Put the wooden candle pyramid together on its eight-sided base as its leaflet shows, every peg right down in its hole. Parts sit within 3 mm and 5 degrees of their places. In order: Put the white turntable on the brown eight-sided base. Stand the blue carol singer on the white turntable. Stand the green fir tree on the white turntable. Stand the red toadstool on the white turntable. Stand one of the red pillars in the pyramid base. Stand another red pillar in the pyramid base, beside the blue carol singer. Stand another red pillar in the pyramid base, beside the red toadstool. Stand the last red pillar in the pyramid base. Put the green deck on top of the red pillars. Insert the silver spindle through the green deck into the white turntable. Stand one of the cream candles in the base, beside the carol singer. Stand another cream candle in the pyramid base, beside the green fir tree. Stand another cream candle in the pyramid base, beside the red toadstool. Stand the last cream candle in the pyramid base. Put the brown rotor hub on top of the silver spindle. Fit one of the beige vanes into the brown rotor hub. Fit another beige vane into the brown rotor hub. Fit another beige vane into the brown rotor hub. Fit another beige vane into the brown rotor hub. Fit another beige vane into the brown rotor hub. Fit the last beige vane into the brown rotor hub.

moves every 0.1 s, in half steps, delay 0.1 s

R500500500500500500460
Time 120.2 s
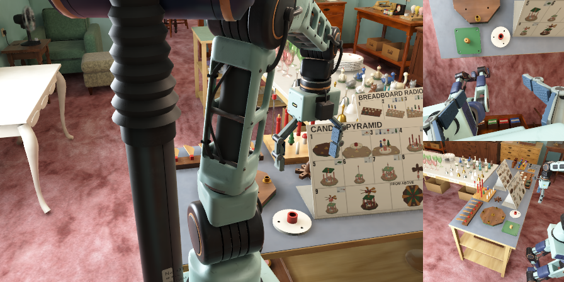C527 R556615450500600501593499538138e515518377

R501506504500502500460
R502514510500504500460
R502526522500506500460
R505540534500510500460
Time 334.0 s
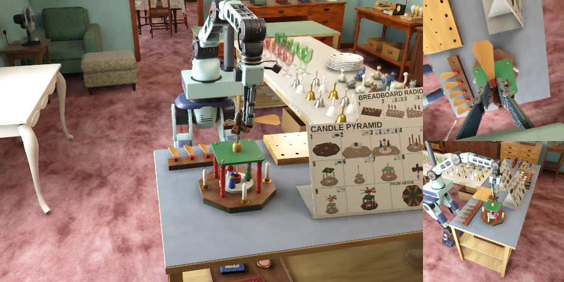C527 R529627545498600499518500402021e511558631

R502464505
R504462520501504502503
R509474546501510502500e513446545
R510494574501516502500e513422571
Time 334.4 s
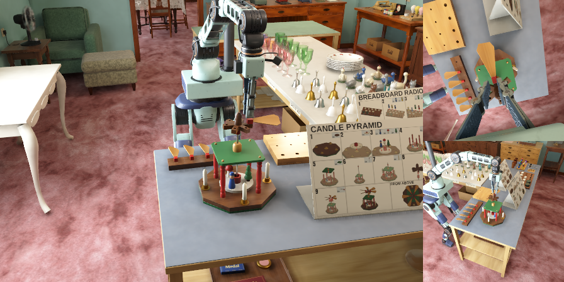C527 R529620547497600499517500401021e511556632

R505510592499526503500
R495522598500538504500
R489528594502550505500
R488530588502558505500
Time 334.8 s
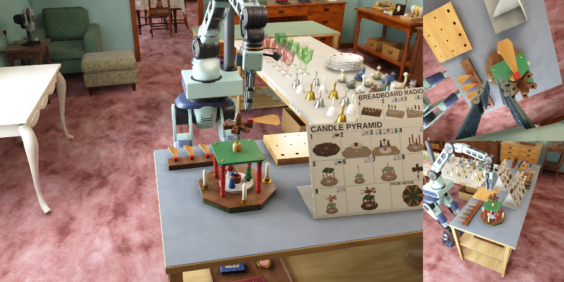C527 R530621565496600499497499400024e513538649

R491530578503560507500
R489530570505562507500
R490538563507562506500
R491548559504562505500
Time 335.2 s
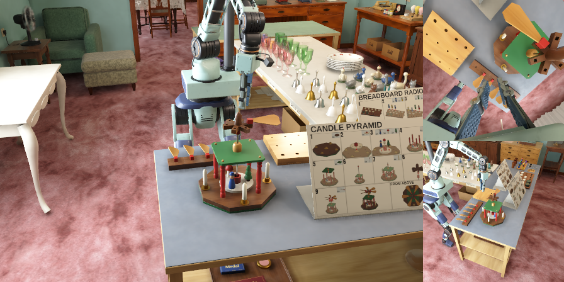C527 R528628582492600504453500412024e514531661

R494564555505562507500
R495574548506558504500
R494590537505552502500
R495594524503544503500
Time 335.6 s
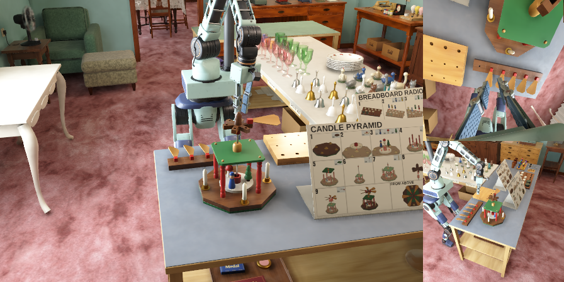C527 R526642594493599511419500442024e516531662

R497598514503536503500e532536462
R499596507503532501500e532542458
R499586503503526501500
R498574501502522499500
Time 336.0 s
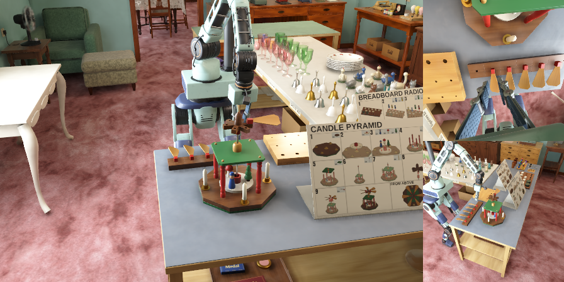C527 R526663598495599516405500468024e522539654

R502556499500516500500
R500538500500510500500
R501520502
R500508500
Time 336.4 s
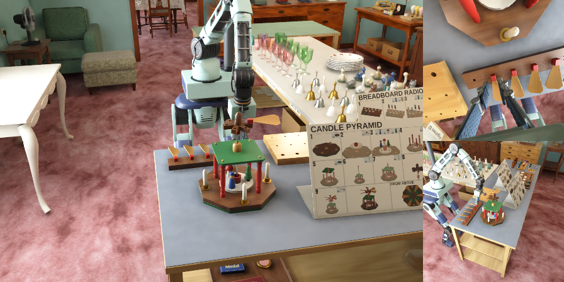C527 R526677598497598518402500481024e525545647

hold
hold
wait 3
R499510503498500501500
R499520503497500499500
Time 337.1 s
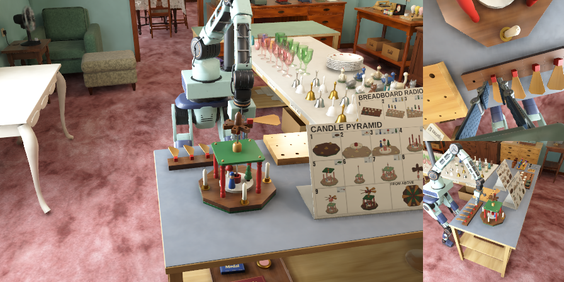C527 R526678598497598517402500481024e525546647

R499530503497500499500
R498534501
R498528501
R500516500
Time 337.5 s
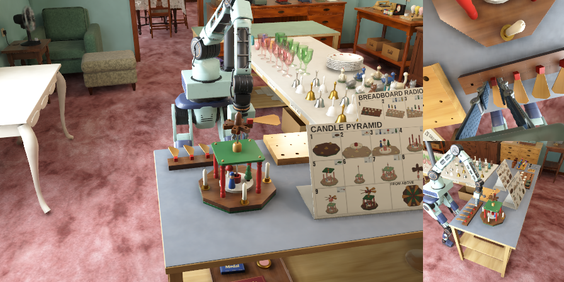C527 R526684599497599516402500481024e526548644

hold
hold
R500500500500500500483
hold
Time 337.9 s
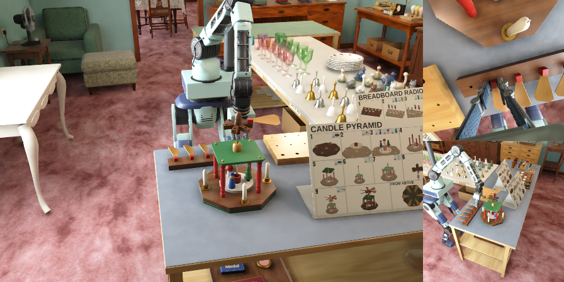C527 R526686599497599516402500481024e526549643

hold
hold
hold
hold
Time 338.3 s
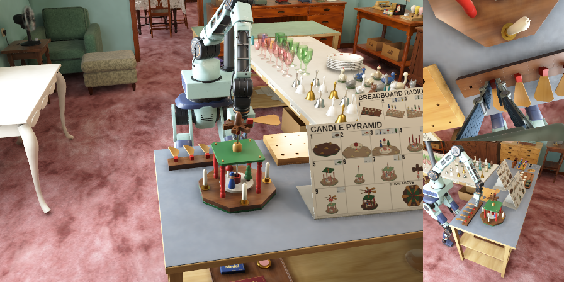C527 R526686599497599516402500481013e526549643

hold
R499498498502500499500
R501498497504500500500
R499492498504500498500
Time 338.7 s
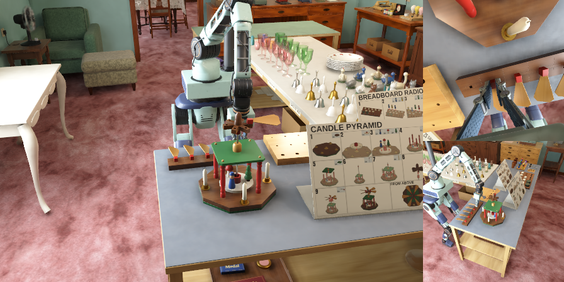C527 R526686598498599517402501481013e526550643

R500486500
R500478500
R500476500502500499500
R500484500
